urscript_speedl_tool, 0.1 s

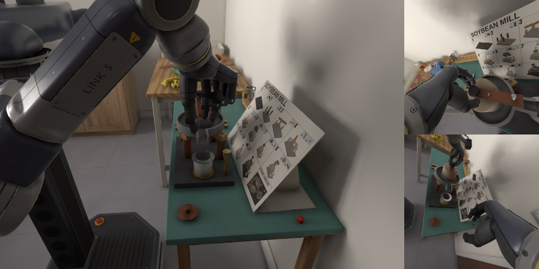R -2 200 395, 0 100 0, 49 0 87, 38, tips 15 20 125, 24 73 126, 6 73 125, -10 40 66, -21 39 59. L -9 298 797, 0 100 0, -75 0 -66, 36, tips 15 -21 124, 24 -72 125, 7 -72 125, -10 -40 66, -21 -39 60. Base. Camera 1301, 0 51 86, 100 1 0

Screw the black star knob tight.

speedl(in_tool([-0.003, -0.002, 0.002, 0.00, 0.00, 0.00]), a=5) # right
rq_move(153) # right
set_thumb([0.000, 0.000, 0.000]) # right
set_index([0.000, 0.000, 0.000]) # right
set_middle([0.000, 0.000, 0.000]) # right
set_ring([0.000, 0.000, 0.000]) # right
set_little([0.000, 0.000, 0.000]) # right
speedl(in_tool([0.002, 0.000, 0.004, 0.00, -0.01, 0.04]), a=5) # left
rq_move(164) # left
set_thumb([0.000, -0.036, 0.000]) # left
set_index([0.001, 0.039, 0.002]) # left
set_middle([0.000, 0.040, 0.000]) # left
set_ring([0.000, 0.000, 0.000]) # left
set_little([0.000, 0.000, 0.000]) # left
set_base([0.000, 0.000, 0.00])
